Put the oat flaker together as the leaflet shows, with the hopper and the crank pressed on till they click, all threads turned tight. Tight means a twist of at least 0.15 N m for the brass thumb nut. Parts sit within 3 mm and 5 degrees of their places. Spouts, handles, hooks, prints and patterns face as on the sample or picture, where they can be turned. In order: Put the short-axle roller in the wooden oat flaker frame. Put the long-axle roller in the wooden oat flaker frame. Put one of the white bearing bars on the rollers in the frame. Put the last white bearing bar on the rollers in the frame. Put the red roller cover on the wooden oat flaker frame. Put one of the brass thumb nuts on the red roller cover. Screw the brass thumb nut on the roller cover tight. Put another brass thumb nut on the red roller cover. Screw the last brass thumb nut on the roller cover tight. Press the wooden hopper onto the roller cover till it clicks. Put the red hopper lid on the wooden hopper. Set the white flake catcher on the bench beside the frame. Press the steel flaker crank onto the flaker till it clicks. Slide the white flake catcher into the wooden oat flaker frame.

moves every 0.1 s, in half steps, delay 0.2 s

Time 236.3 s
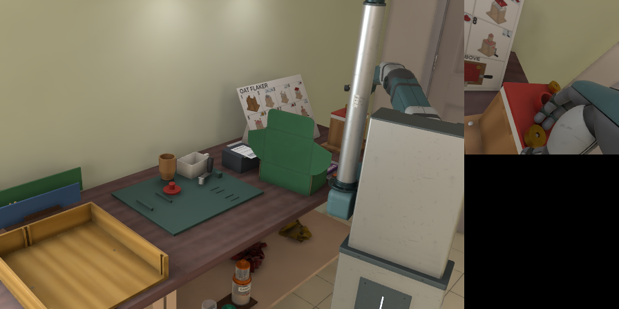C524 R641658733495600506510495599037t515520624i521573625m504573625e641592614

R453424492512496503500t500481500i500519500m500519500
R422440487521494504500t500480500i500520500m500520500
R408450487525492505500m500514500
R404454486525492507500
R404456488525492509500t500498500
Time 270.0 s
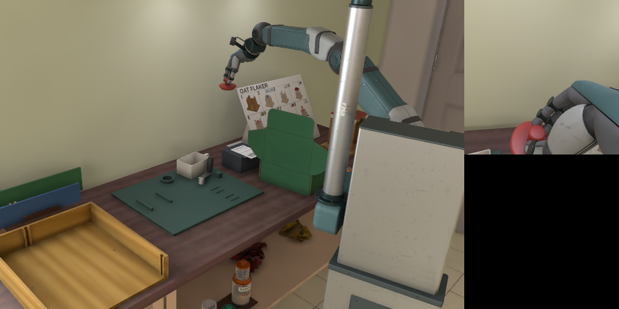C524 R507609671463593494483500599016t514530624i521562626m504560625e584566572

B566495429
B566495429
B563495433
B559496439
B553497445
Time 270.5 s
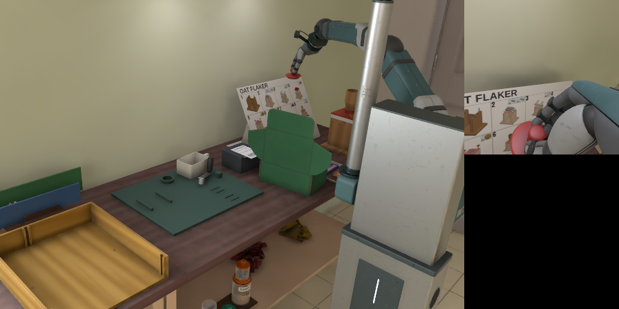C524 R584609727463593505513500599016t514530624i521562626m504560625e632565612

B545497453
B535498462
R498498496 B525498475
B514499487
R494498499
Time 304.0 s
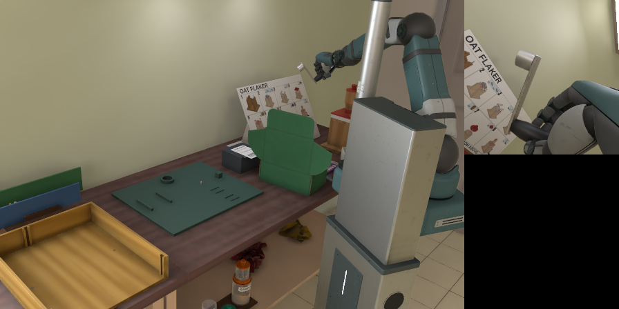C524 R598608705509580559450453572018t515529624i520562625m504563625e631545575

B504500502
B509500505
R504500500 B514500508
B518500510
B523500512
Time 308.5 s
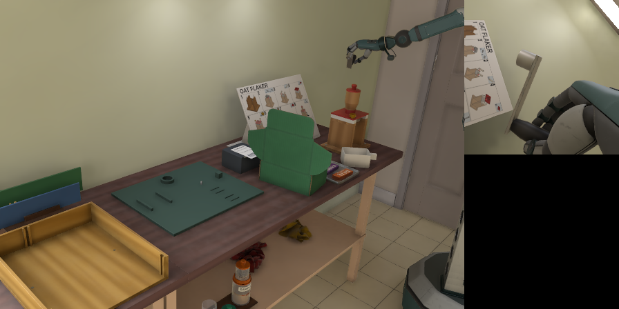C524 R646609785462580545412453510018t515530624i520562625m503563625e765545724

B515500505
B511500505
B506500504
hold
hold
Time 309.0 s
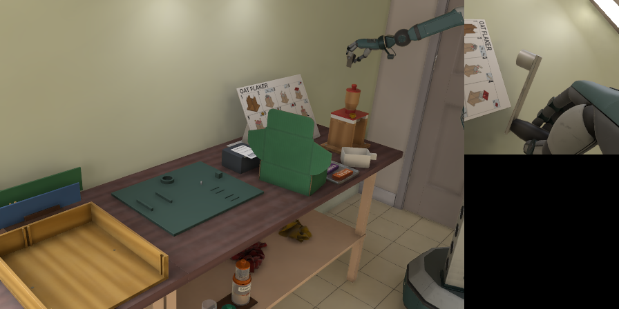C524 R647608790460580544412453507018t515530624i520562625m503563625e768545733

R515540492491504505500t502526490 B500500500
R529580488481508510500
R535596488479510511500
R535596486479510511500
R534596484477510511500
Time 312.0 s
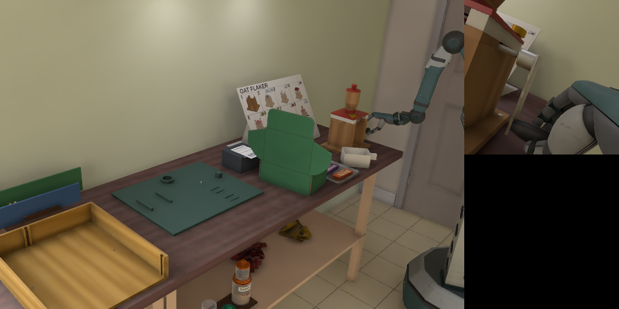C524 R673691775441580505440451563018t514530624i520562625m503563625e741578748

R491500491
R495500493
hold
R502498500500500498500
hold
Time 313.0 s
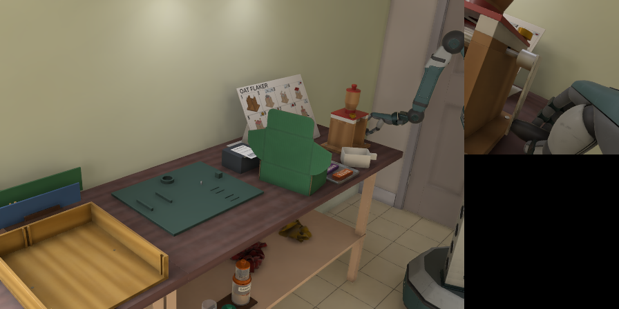C524 R671691773441581503438453563018t514530624i521562625m504563625e741578747

R488498487500496498500
R488498487
R489498489500498500500
R488498487500498500500
R488498485500496502500
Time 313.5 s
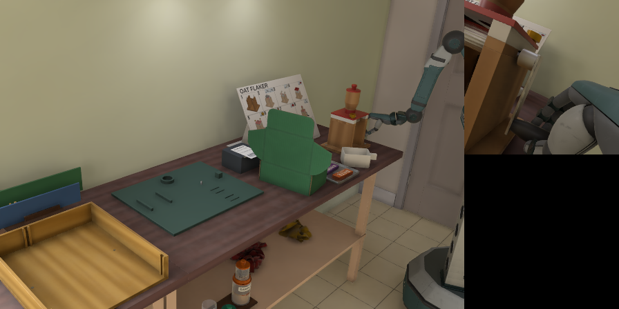C524 R668691770442582501436454562018t514530624i522562625m504563625e740578745

R488496487
Ri499479492m501489496
R491496489
R490496487
R491496489
R495496495500498500500
R502496500500500500500
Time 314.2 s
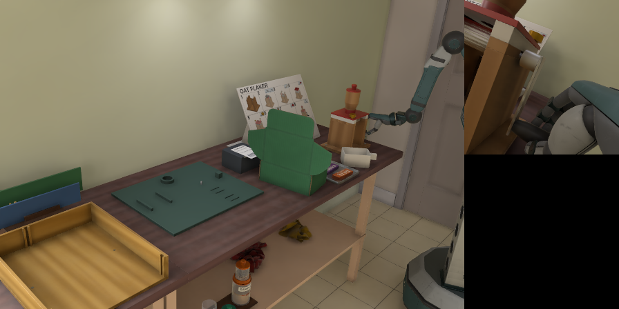C524 R667692770442581500436454562017t513530624i521562625m503562625e740578745

R507496505502502500500
R509496509
R507498505500502500500
R504500503
hold
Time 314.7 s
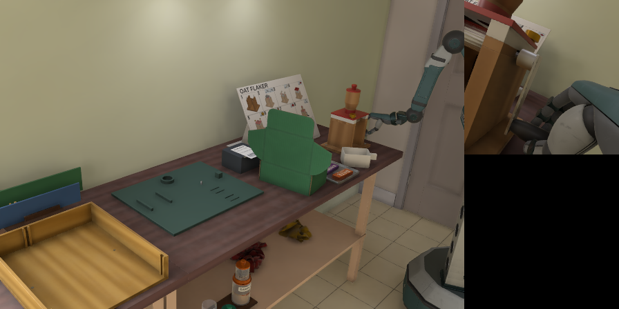C524 R669691771442582501437454562018t515529624i522562626m504562625e740577746

hold
R502500498t502528490i498481493m501491496
R501500496500498500500t500522493i498485495m500493497
R501500496t500518495i498488496m500494498
R500500496t499515496i498489497m500495498
Rt499513496i499491497m500496498
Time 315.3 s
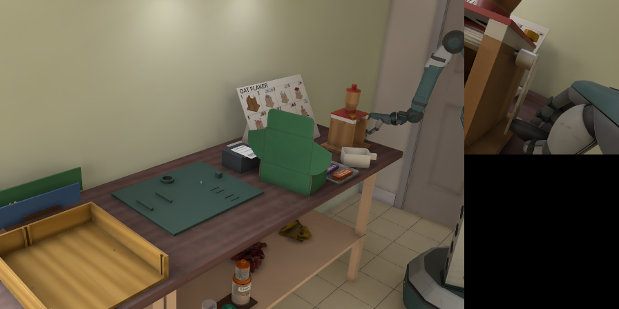C524 R669691771442582501437454562018t515529624i523562626m504563626e741577746

R500500498t500511497i499492497
Rt500508498i500494498m500497499
Rt500503500i500498500m500499500
Rt500499500i500501500m500501500
Rt500497500i500503500m500503500
Rt500495500i500505500m500505500
Rt500489499i500512499m500511499
Rt501493500i500509500m500508500
Rt501497500
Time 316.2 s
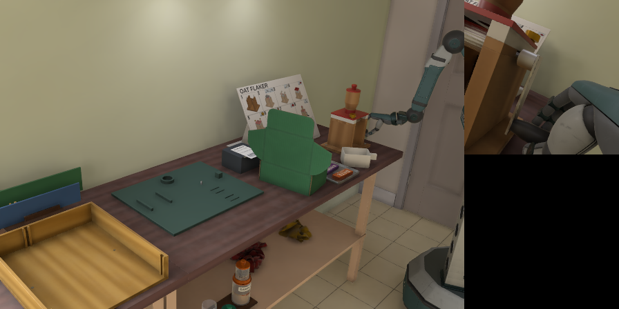C524 R669691770442582501436454562028t514524625i521567626m504567626e740577745

Ri500501500
Ri500499500
R505500505
R527500527500506500500
R548494545502512500500t500495500i500505500m500505500
R544466529506506499500
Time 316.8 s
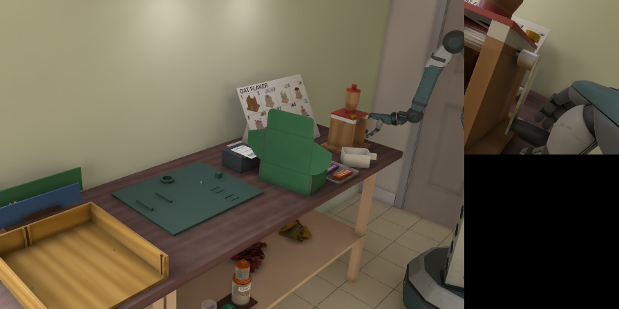C524 R670691772442582502437454563039t515520624i521574626m504574626e741577747

R528438499513496494500
R513416472517488492500
R503406457519484492500
R496402450519482494500
R494404450519482494500
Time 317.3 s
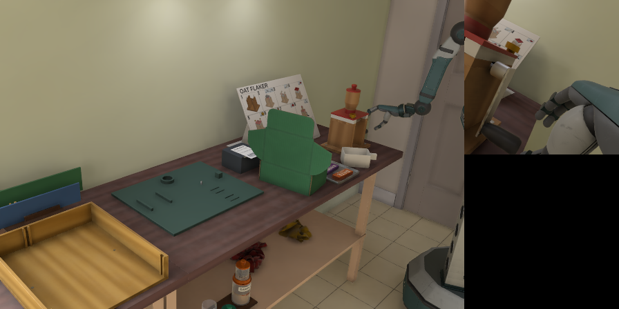C524 R678679774445583509435451558049t515515624i521579626m504579626e749566745

R495422456517484494500
R496440466514488496500
R497462478508492497500
R498478486504496500500
R497490492
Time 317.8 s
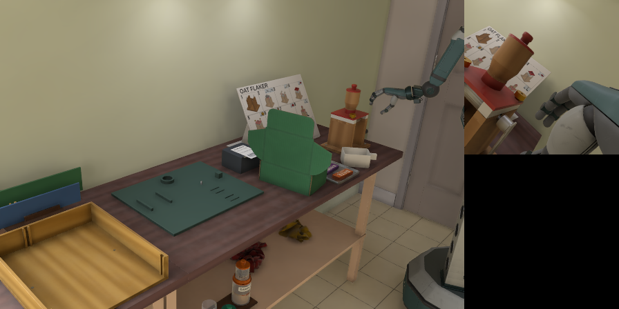C524 R677657763448584515425446539049t515515624i521579626m504579626e762549733

hold
R500500500
hold
B499500501
B491500504
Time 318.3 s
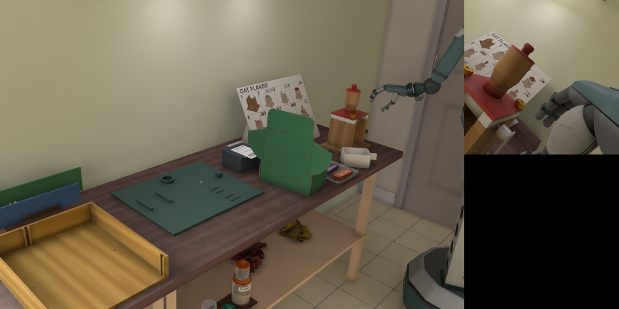C524 R677654762448584515424446537049t515515624i521579626m504579626e765547732

B477500511
B462499519
B451499526
R500498496 B446499527
B446499526
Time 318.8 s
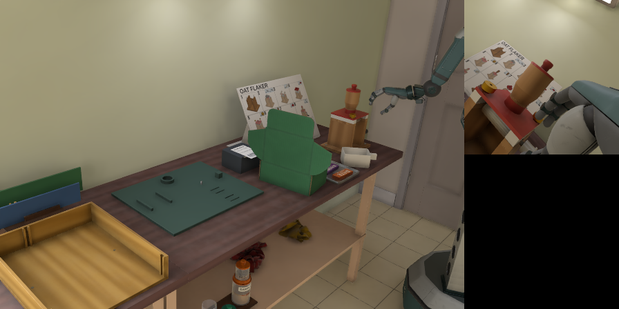C524 R671654745447584513423446534049t515515624i521579626m504579626e761547722

B452499524
R500500500 B463499519
R500500504 B478499511
hold
hold
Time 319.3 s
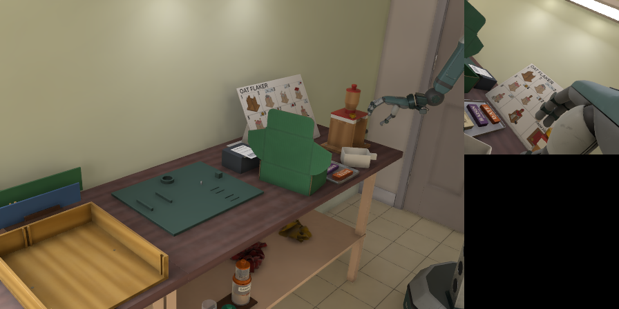C524 R660654709446584509420446527049t515515624i521579626m504579626e751547692

hold
hold
hold
hold
R499528494503496490500
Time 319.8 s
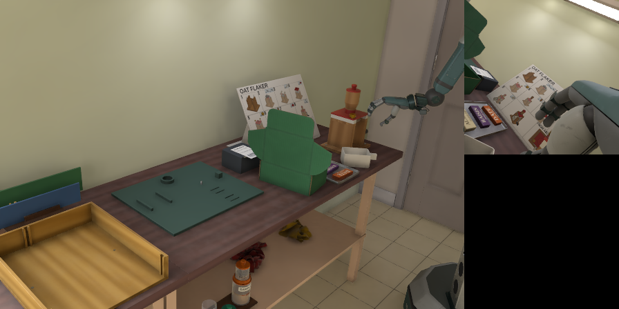C524 R660654709446584508420446527049t515515624i521579626m504579626e751547691

R498558486507492477500
R498568482509490473500
R500568484507488473500
R500566484507488475500
R498564482507488475500
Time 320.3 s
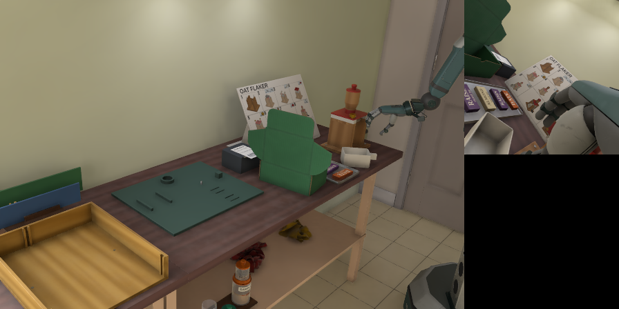C524 R660666706459591510411458519049t515515624i521579626m504579626e746550691

R498554484506490479500
R501540490504492483500
R501526494503494490500
R501516496501496494500
hold
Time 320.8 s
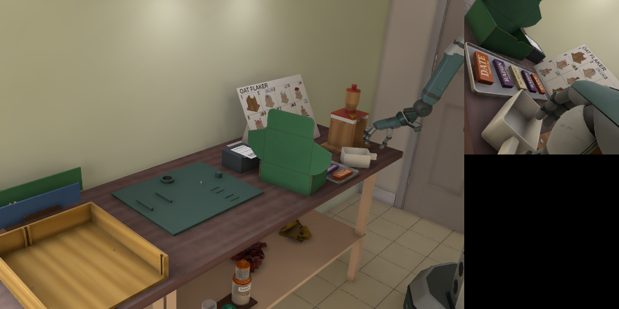C524 R660681703477597512403476509049t515515624i521579626m504579626e738557690

R500500498
hold
hold
R500520500
R500540500
R500544500
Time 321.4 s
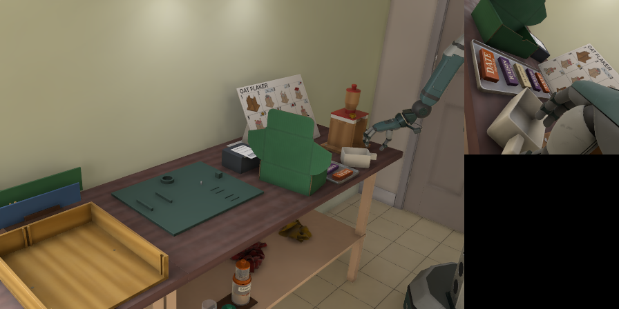C524 R660682702478597512403477508049t515515624i521579626m504579626e737557690

R500538500
R502524500
R502514500
R500506500
hold
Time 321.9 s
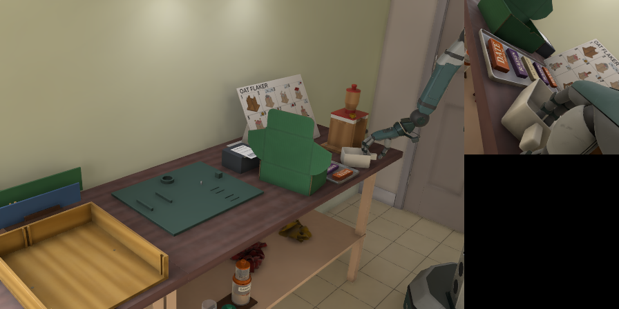C524 R661692702478597512403477508049t515515624i521579626m504579626e731565691

hold
Rt500507500i500493500m500493500
Rt500514500i500487500m500487500
Ri500487500m500487500
Rt500512500i500486500m500487500
Rt500504499i499497499m501498499
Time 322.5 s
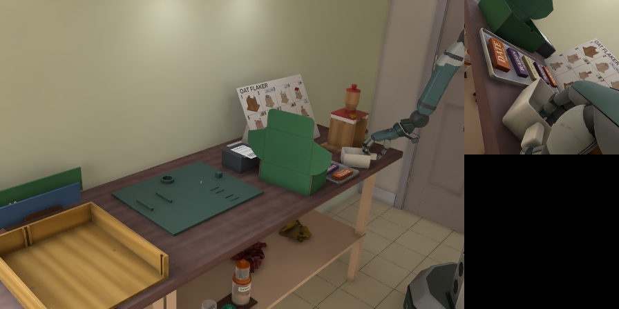C524 R660693702478597512403477508033t515523625i522570626m504571626e731565691

Rt501512496i499494497m501498497
Rt502520494i499491496m501497497
Rt502520494i500489496m500494497
Ri499487496m500492497
Rm500492498
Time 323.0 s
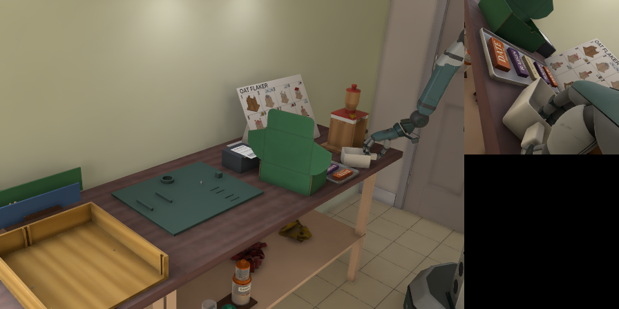C524 R660693702479597512403477508030t515524624i521569626m504570626e731565692

Ri499487497
Rm500493498
hold
R500496500
R500478500
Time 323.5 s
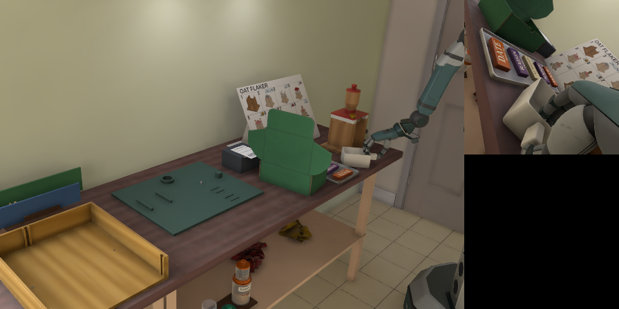C524 R660693702479597512403478508030t515524624i521568626m504569626e731565692

R502456500
R502438500
R500428500
R500434500
R500444500
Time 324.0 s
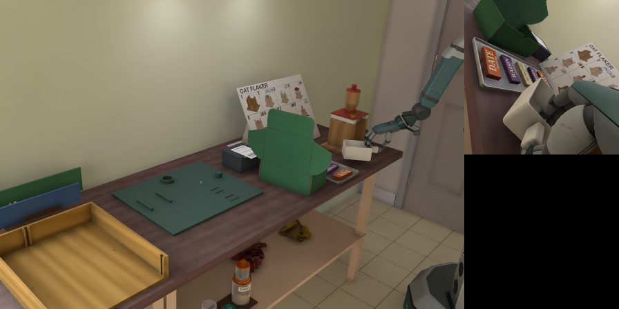C524 R661680702478597512403477508030t515523624i521568626m504569625e738556690

R500460500
R502476500
hold
R500496500
hold
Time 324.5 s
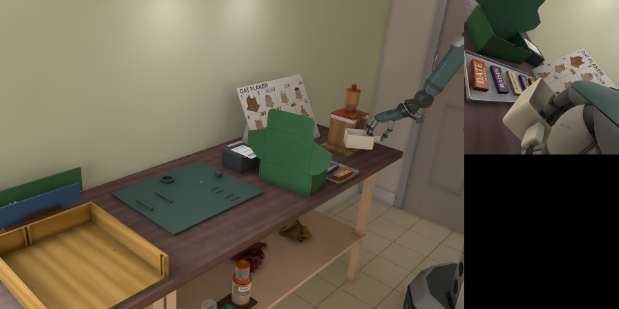C524 R661671702478597512403477508030t515523624i521568626m504569625e745551689

hold
B499500500
B494500495
B484500487
B472501474
R500500498 B461502459
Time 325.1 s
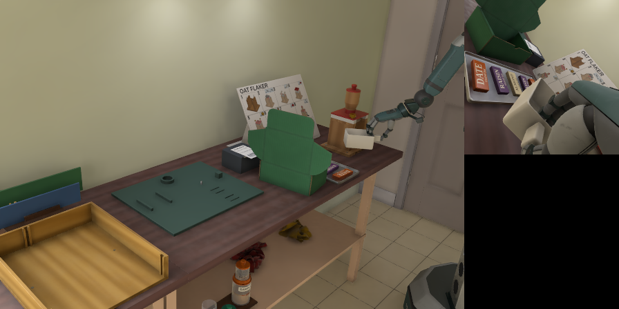C524 R660671701478597512403477508030t515523624i521568626m504569625e745551688

B451503451
B444504447
R500498498500500502500 B439505444
B435505443
Rt500519496 B434505444
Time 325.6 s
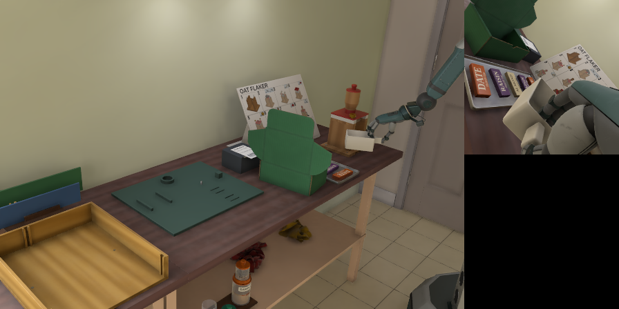C524 R660671694480597515405477521030t515523624i521568626m504569625e741551668

R500500500500500500500 B435505446
B439505450
B444505456
R500498500 B451504464
B459503473
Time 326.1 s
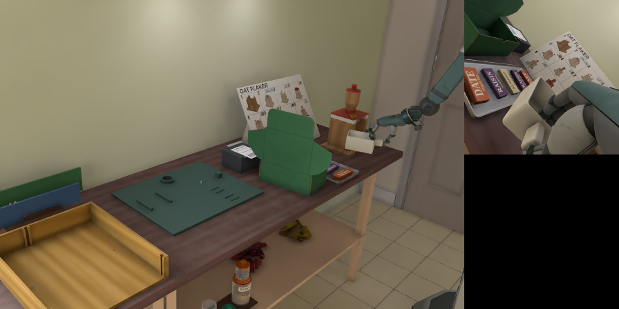C524 R659671688483597519411477540030t514523624i521568626m504569625e733551645

Rt502520495i500488497 B470503481
R500500500 B482502489
hold
hold
hold
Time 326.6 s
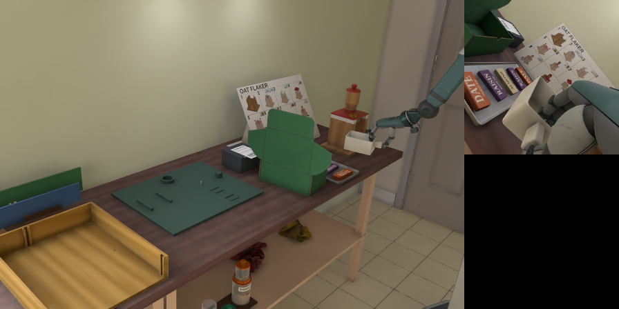C524 R657671683485597520415477547030t514523624i521568626m504569625e728551636

hold
hold
hold
Rt503520495
hold
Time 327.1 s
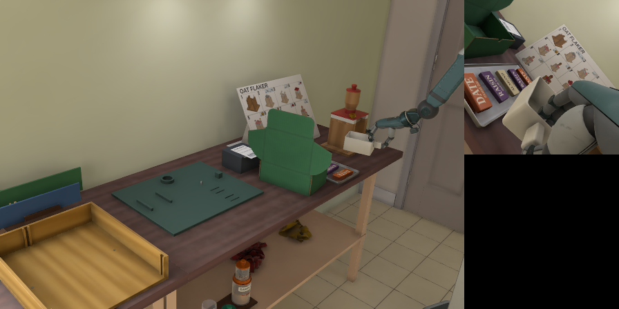C524 R656671683485597520415477547030t514523625i522568626m504569625e728551636

hold
R524516533500508502500 B500500500
R546532567500518502500
R554538582500520502500
R556536582502520502500
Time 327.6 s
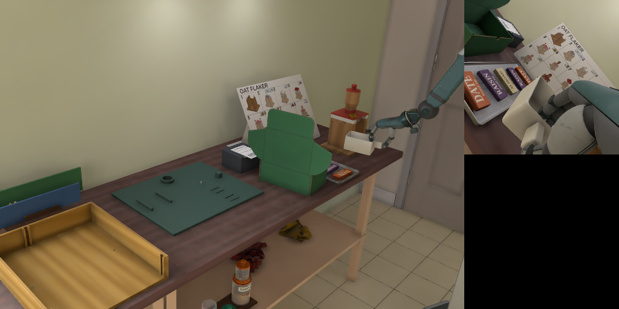C524 R658672685485597520416477549030t515523625i522568626m504569625e728552638

R556536580502520502500
R556536578500520502500
R548530567500516500500
R537522552502512500500
R524512533502508502500
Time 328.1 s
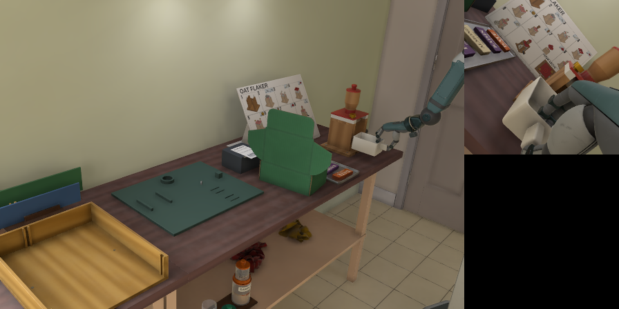C524 R673683707488597523427476564030t515523625i522568626m504569625e729559651

R515508520
R509502511500502500500
R504500503
hold
hold
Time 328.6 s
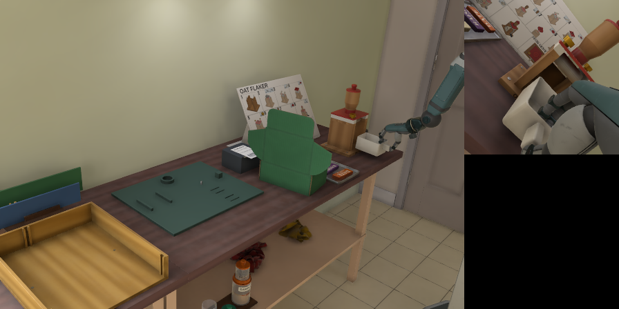C524 R679687715489596524432475569030t515523625i522568626m504569625e730563657

R498502502500498498500
R495506505498498496500
R491504505
R491502505
R495498505
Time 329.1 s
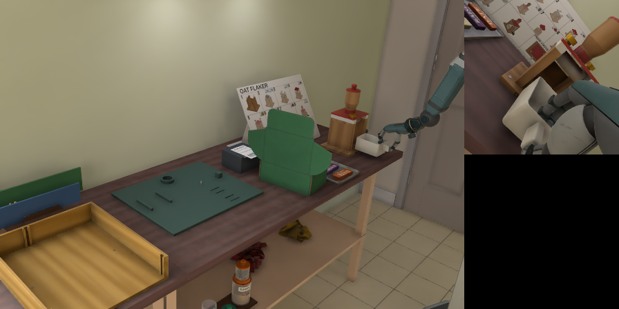C524 R678688716491597523431477569030t515523625i522568626m504569625e730563657

hold
Rt504520495m500494498
hold
hold
hold
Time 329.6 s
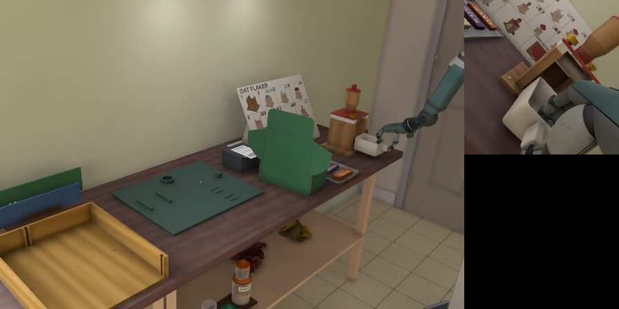C524 R677688717491597523431478569030t516523625i522568626m504569625e729564657

R500500500
R498500500
R498500502
R495498505t501520494
R493498507
R489500509502498500500
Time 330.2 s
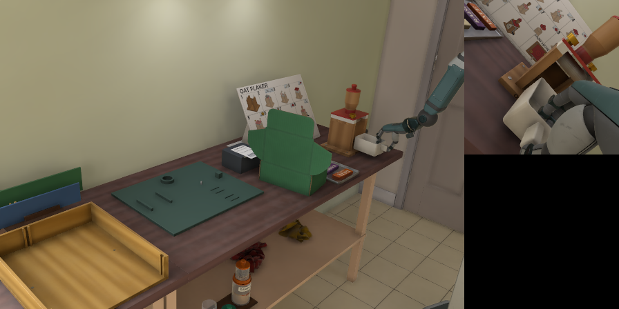C524 R676688717491597523431477569030t516523625i522568626m504569625e729564657

R488500514
R489498511502500502500
Rt498521495m500498499
hold
Rt496521495i500490497
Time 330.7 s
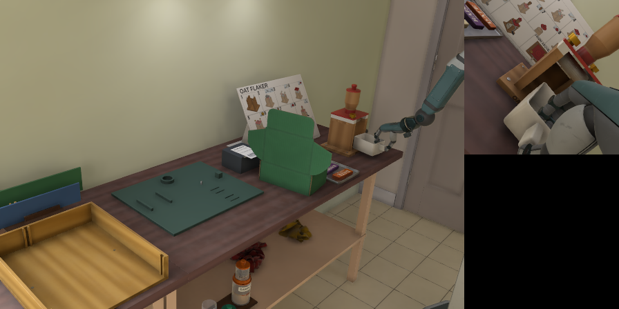C524 R675688719491597523431478568030t519521624i521567626m504566625e728566658

R494498503
R502498498
R509498489t495521495
R514498482
R514498480
R512498486t502520495m501493498
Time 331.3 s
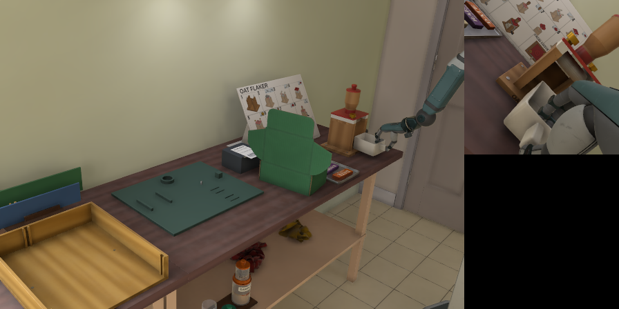C524 R676688719491597523431477569030t516523624i522568626m503568625e729565658

R509498491
hold
hold
Rt504519495
R500500500
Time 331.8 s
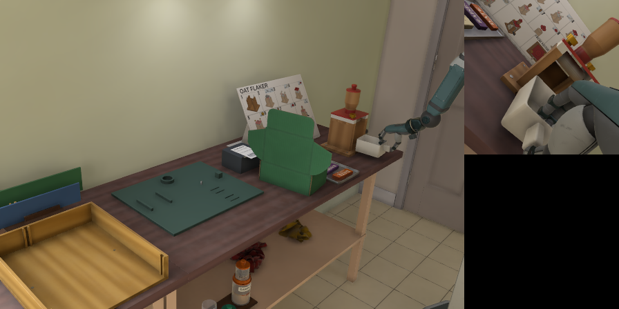C524 R679688715491597524431477568030t512523624i522568626m504570625e730563657

R500500500500502502500
R502500502505504507500
R505500505508504513500
R499500506507504509500t504520495
R495500507
